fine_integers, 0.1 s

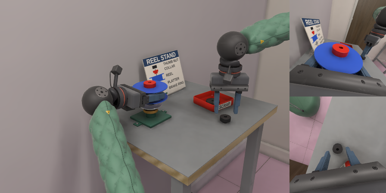R 666 -313 47, 0 0 -100, 87 50 0, 50. L 888 -203 99, -22 -96 -14, -97 22 0, 87. Camera 417 439 418, 57 -73 -39, -80 -60 -4
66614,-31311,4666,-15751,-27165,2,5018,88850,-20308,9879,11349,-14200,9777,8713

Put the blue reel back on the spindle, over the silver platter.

66614,-31309,4665,-15756,-27163,5,5018,88873,-20305,9076,11350,-14192,9782,8123
